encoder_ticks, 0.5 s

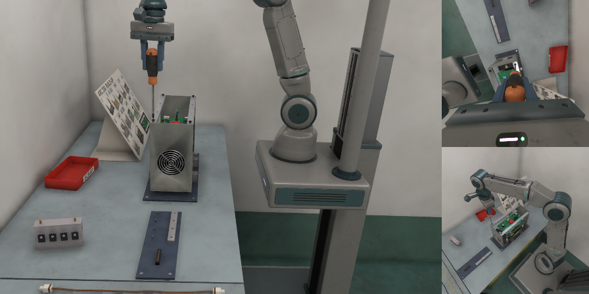R joints 14 15 34 83 -8 84 -59, 522 110 415, 0 0 -100, 98 -18 0, 31. Torso joints 505. Base. Camera 388 1250 639, -6 -92 -38, -100 4 6
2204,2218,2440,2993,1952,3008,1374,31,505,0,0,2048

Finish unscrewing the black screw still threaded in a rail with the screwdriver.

2206,2218,2439,2999,1953,3003,1372,22,505,0,0,2048
